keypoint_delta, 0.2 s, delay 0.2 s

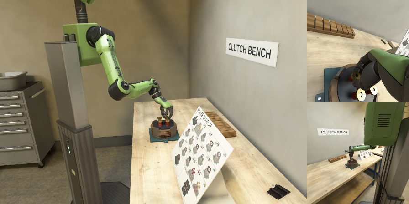R 56 534 1291, -3 100 3, 82 4 -57, 16, tips 13 31 124, 24 64 126, 5 60 124, -10 40 60. Base. Camera 646, -2 32 95, 100 5 0

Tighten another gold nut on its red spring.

R500500499515501497485500508t504525491i498486495m500491495r500501497 B500500500
